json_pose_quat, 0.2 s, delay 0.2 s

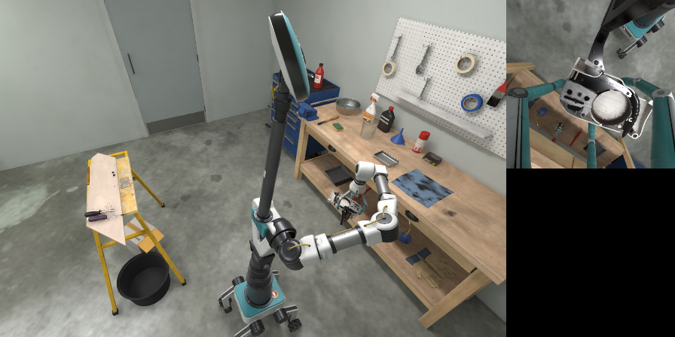R 580 2 156, 0 0 -100, -25 97 0, 116, tips 0 -61 199, 61 38 199, -51 32 199. Base. Camera -325 -661 1309, 30 69 -66, 91 -40 0
{"arm": {"position": [0.580, 0.002, 0.156], "rotation": [0.002, -0.128, 0.992, 0.000], "gripper": 0.116, "thumb": [0.000, -0.061, 0.199], "index": [0.061, 0.038, 0.199], "middle": [-0.051, 0.032, 0.199]}, "base": [0.000, 0.000, 0.000]}

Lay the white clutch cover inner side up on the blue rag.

{"arm": {"position": [0.580, 0.002, 0.157], "rotation": [0.000, -0.128, 0.992, 0.001], "gripper": 0.101, "thumb": [0.002, -0.030, 0.197], "index": [0.012, 0.009, 0.193], "middle": [-0.009, 0.013, 0.192]}, "base": [0.129, 0.003, -0.002]}
